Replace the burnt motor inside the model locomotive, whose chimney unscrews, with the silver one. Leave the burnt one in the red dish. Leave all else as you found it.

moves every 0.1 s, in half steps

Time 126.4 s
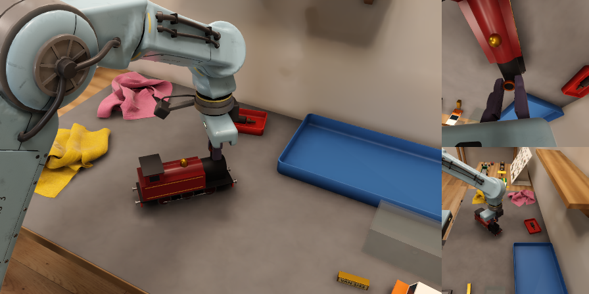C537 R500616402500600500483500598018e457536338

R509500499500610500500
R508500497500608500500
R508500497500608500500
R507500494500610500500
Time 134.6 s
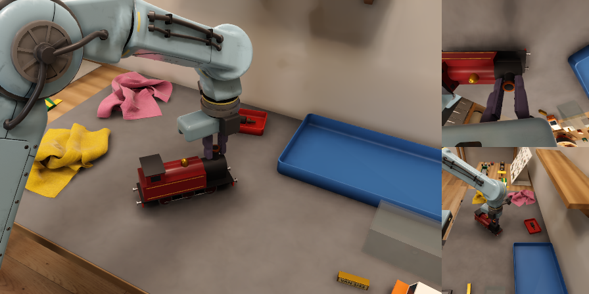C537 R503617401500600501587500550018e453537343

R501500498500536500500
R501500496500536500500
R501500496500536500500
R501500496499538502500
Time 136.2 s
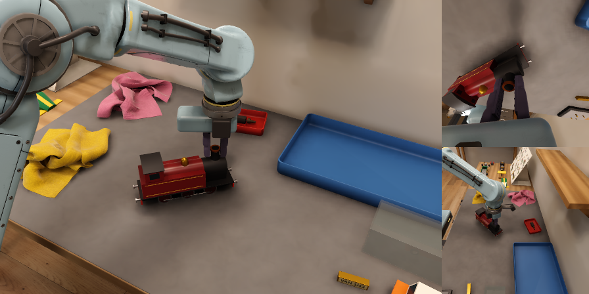C537 R503617400500600500600500499018e450537345

R500502500500510500500
R500502500500504500500
hold
hold
R500502500500500500510
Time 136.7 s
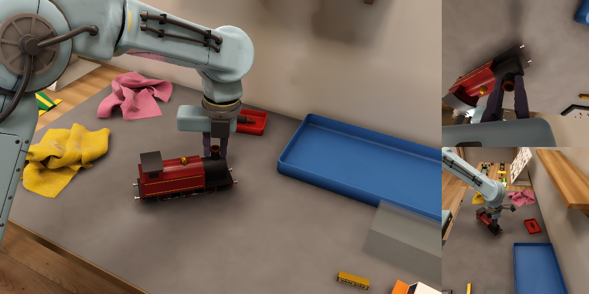C537 R503617400500600500600500496018e450536345

R500502500500500500509
hold
R499500502
R502500501
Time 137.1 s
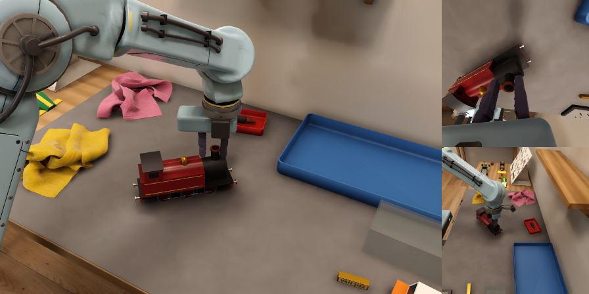C537 R503617400500600500600500496027e450537345

R504498500
R506480500500500500511
R504452500
R498432495507494494521
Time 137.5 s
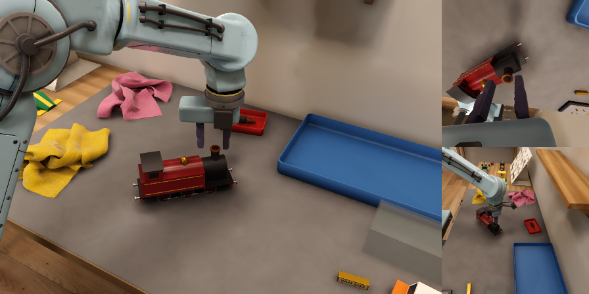C537 R504610400500600501600500497041e449536345

R491428490514482486500
R486432486520470478506
R485444483524466473500
R484454481523466470505
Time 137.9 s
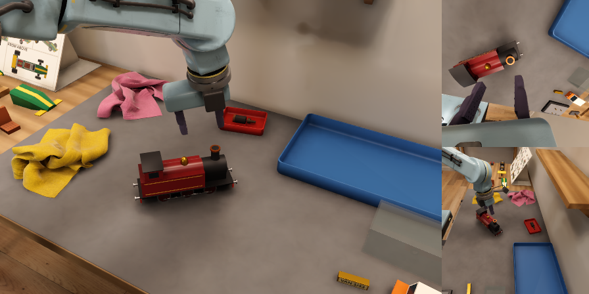C537 R501598397513598516598484514053e441528331

R484458481520468471500
R485464483517472474500
R490474487512480481500
R496486494507490488500
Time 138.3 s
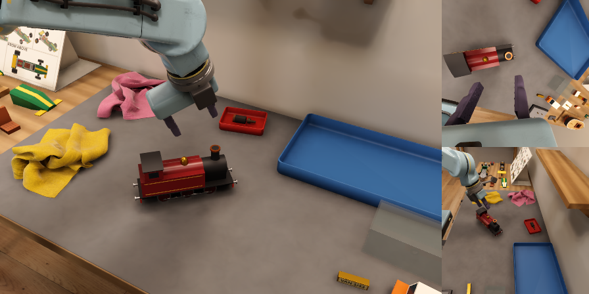C537 R498590394527590533587463531058e433523318

R499492497502496494500
R500498500500500500503
R501502503500500500503
R500500500
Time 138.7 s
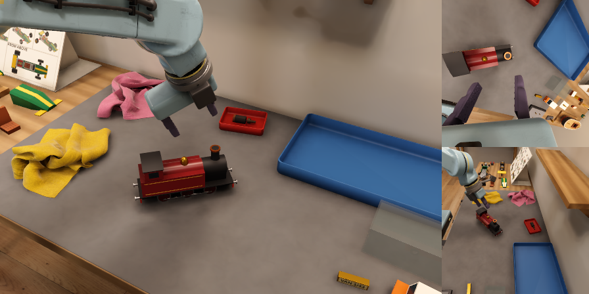C537 R498589393528590534586461532061e432522317

hold
hold
hold
hold
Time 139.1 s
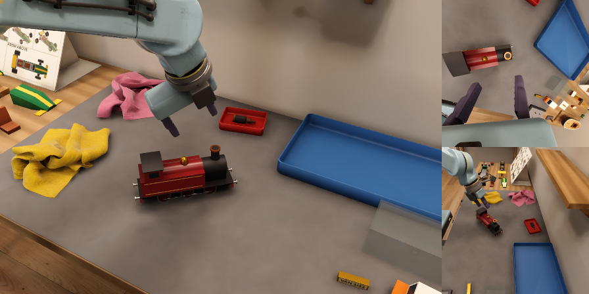C537 R498589393528590534586461532061e432522316

hold
hold
hold
hold
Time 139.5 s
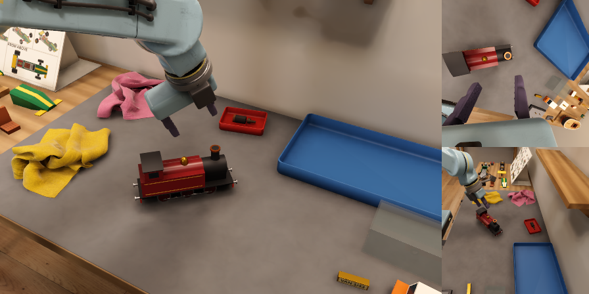C537 R498589393528590534586461532061e432522317

done
